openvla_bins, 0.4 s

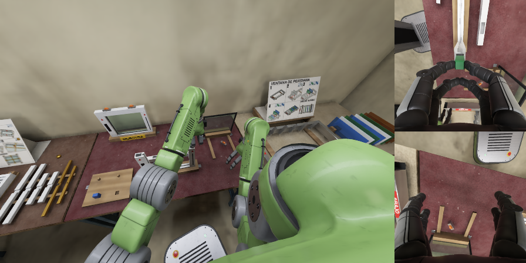R 237 153 717, 0 67 75, -90 32 -29, 126, tips 18 -74 147, 18 74 147, -18 74 147, -18 -74 147. L -7 50 661, 0 67 74, -18 -73 66, 11, tips 19 12 146, 18 -15 146, -18 -5 143, -18 4 143. Base. Camera 799, 0 -66 -75

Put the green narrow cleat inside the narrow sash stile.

128 128 128 128 128 128 255 128 128 128 128 128 128 128 128 128 128 128 128 127 133 134 128 128 128 0 128 128 128 128 128 128 128 128 128 128 128 128 128 128 128
